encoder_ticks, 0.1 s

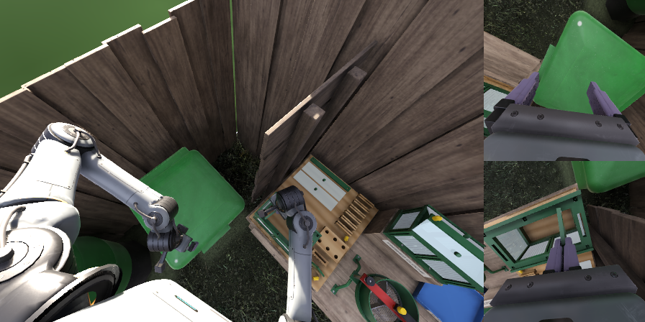R joints 1 -5 -20 94 -31 -99 79, 392 -47 224, 0 0 -100, 46 89 0, 7. L joints 51 57 -120 136 -49 -58 152, 110 230 234, 0 0 -100, 0 100 0, 94. Torso joints 760. Base. Camera 211 28 1019, 35 19 -92, 48 -88 0
2063,1991,1817,3121,1692,926,2942,7,2629,2697,677,3591,1490,1390,3775,94,760,0,0,2048

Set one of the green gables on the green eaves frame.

2108,1978,1771,3054,1684,945,2921,0,2629,2696,677,3591,1490,1391,3776,94,760,0,0,2048
